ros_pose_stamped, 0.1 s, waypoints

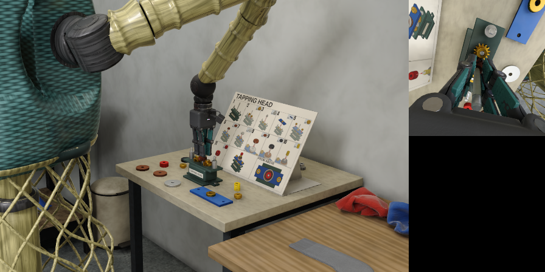R 543 -163 110, 1 0 -100, -99 11 -1, 14. Base. Camera -811 -1478 708, 69 67 -28, 70 -72 1
pose: {position: {x: 0.5427, y: -0.1629, z: 0.1097}, orientation: {x: -0.666, y: 0.746, z: -0.001, w: 0.002}}
gripper: {position: 0.0143}
base: {forward: 0.0000, left: 0.0000, turn_left: 0.000}

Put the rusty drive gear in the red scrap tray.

pose: {position: {x: 0.5427, y: -0.1629, z: 0.1397}, orientation: {x: -0.698, y: 0.716, z: -0.001, w: 0.002}}
gripper: {position: 0.0000}
base: {forward: -0.0004, left: 0.0000, turn_left: 0.001}
